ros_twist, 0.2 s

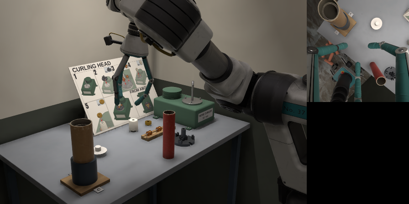R 226 -504 247, 14 -14 -98, -97 -23 -11, 60, tips 0 -36 200, 31 19 199, -32 19 199. Base. Camera 857 266 575, -66 -68 -32, -71 70 0

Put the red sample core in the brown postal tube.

twist: {linear: {x: -0.210, y: 0.040, z: -0.005}, angular: {x: -0.24, y: -0.22, z: 0.01}}
gripper: {position: 0.061}
thumb: {thumb_x: 0.000, thumb_y: 0.000, thumb_z: 0.000}
index: {index_x: 0.000, index_y: 0.000, index_z: 0.000}
middle: {middle_x: 0.000, middle_y: 0.000, middle_z: 0.000}
cmd_vel: {linear: {x: 0.000, y: 0.000}, angular: {z: 0.00}}
